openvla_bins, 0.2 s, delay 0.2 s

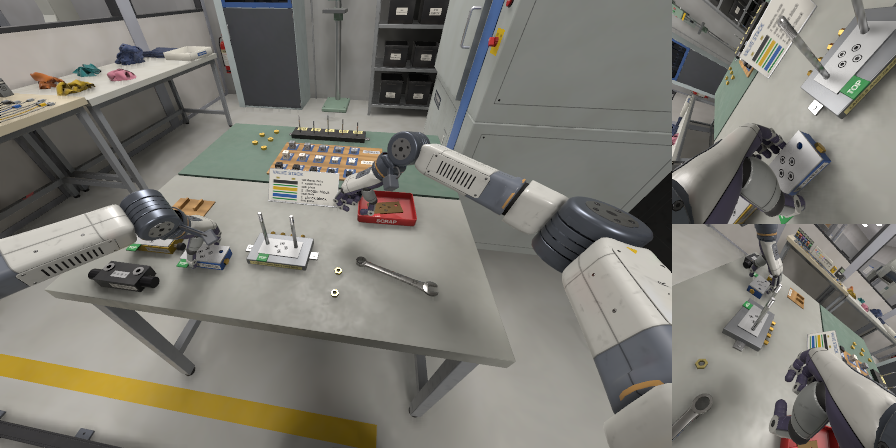R 51 -29 676, 0 73 68, -95 -21 23, 16, tips 17 26 106, 17 69 107, 6 44 74, -10 40 66, -21 39 60. L -344 73 655, -25 74 62, -23 58 -78, 71, tips 15 -4 125, 21 -90 125, 4 -90 125, -12 -90 121, -27 -87 110. Base. Head -2 43. Camera 533, 0 -73 -68

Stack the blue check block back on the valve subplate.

128 128 128 128 128 128 41 128 128 128 128 128 128 128 128 128 128 128 128 128 128 128 128 129 128 128 128 128 138 128 123 128 128 131 128 128 129 128 128 128 128 128 128 128 128 128 128 128 128
